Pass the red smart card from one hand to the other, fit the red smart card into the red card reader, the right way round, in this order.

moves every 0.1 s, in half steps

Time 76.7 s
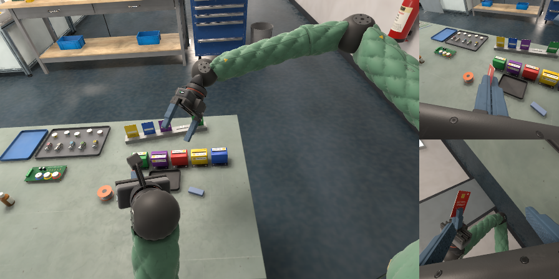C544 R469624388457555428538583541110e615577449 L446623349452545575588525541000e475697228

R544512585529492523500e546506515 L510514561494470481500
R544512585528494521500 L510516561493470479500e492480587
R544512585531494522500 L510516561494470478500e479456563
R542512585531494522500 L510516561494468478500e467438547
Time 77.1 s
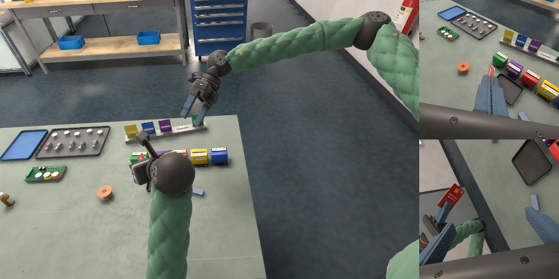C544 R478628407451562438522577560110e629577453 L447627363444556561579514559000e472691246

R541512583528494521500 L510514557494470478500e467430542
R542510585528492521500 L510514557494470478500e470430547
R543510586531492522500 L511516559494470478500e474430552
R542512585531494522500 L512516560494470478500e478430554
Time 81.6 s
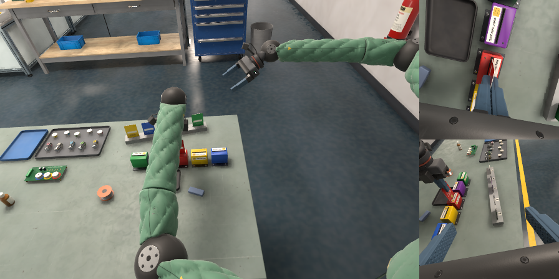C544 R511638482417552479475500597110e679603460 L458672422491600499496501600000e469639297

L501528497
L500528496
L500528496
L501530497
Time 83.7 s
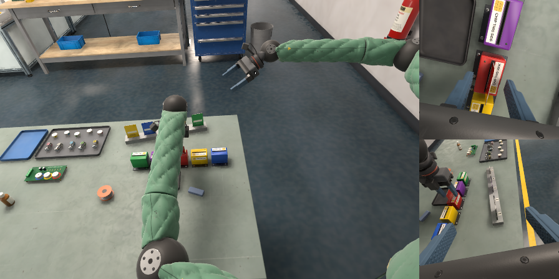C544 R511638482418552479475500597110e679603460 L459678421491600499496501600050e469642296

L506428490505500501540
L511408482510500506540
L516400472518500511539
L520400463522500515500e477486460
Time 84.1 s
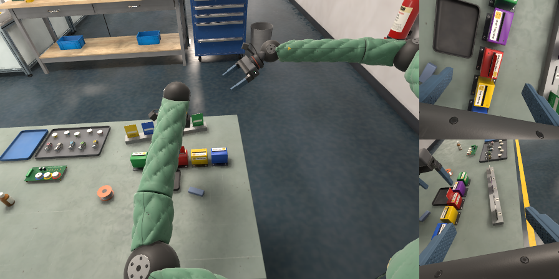C544 R511638482418552479475500597110e679603460 L461659418485599508496491600110e465636291

L523408459525500516500
L523418459525500516500
L517440469520500511500
L507472484
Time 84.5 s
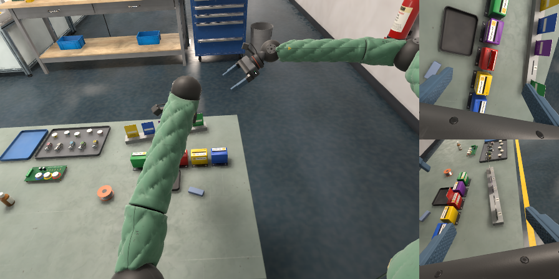C544 R511638482417552479475500597110e679603460 L465644411475594524498475597110e460634280

hold
L502498499
R501496497
L500496496
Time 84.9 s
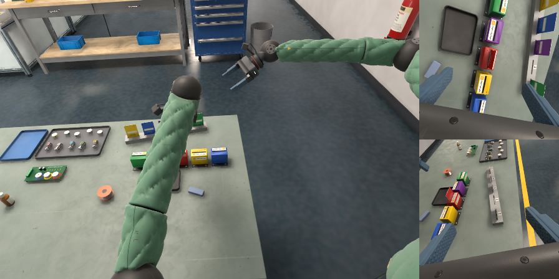C544 R511638483418552478475500597110e679603460 L465645411476594523498476597110e460633280

R501494495
hold
hold
hold
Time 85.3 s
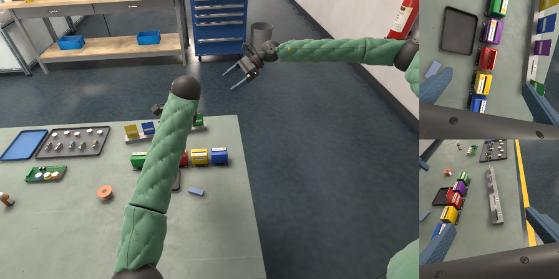C544 R511638482418552479475500597110e679603460 L465644411476594523498476597110e459633280

hold
hold
hold
hold
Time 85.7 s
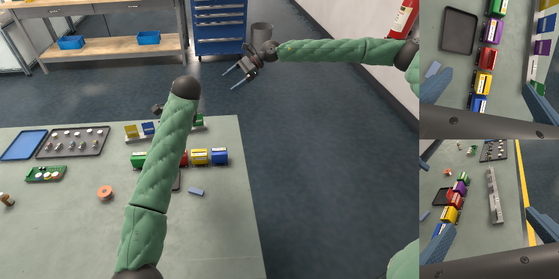C544 R511638482418552479475500597110e679603460 L465645411476594523498476597110e459633280

hold
hold
hold
hold
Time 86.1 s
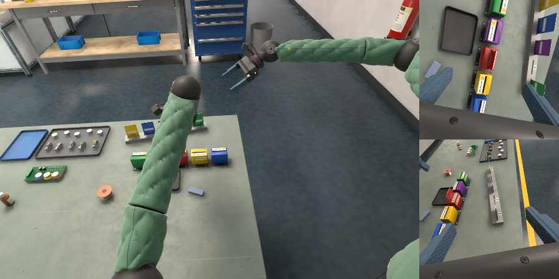C544 R511638482418552479475500597110e679603460 L465644411476594523498476597110e459633280

done
